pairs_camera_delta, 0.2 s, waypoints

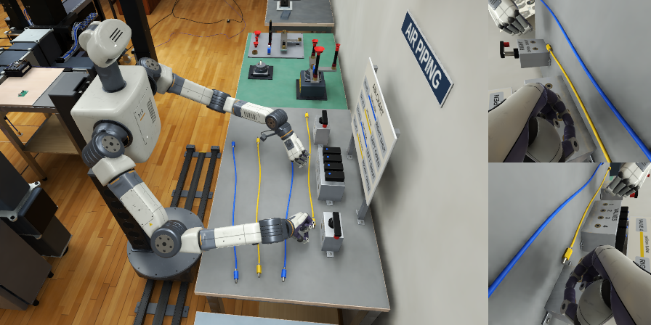R 227 258 1111, 71 60 38, 17 -67 72, 0, tips 17 39 106, 19 51 108, 7 44 68, -10 41 61, -21 40 55. L 262 -4 1353, 73 43 53, 3 -79 61, 0, tips 17 -39 106, 20 -51 108, 7 -44 68, -10 -41 61, -21 -40 55. Base. Camera 1895, -4 -68 -73

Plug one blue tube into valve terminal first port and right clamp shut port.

R: position x=+9 y=+5 z=+5 rotation rx=-0.2 ry=-2.5 rz=-2.8 thumb thumb_x=+0 thumb_y=+2 thumb_z=-1 index index_x=+0 index_y=-2 index_z=-1 middle middle_x=+0 middle_y=+0 middle_z=+0 ring ring_x=+0 ring_y=+0 ring_z=+1 little little_x=+0 little_y=+0 little_z=+0 | L: position x=+9 y=+6 z=+4 rotation rx=-0.2 ry=+2.3 rz=+2.6 grip=+1 thumb thumb_x=+0 thumb_y=-1 thumb_z=-1 index index_x=+0 index_y=+1 index_z=-1 middle middle_x=+0 middle_y=+0 middle_z=+0 ring ring_x=+0 ring_y=+0 ring_z=+0 little little_x=+0 little_y=+0 little_z=+0 | base forward=+0 left=+0 turn_left=+0.0
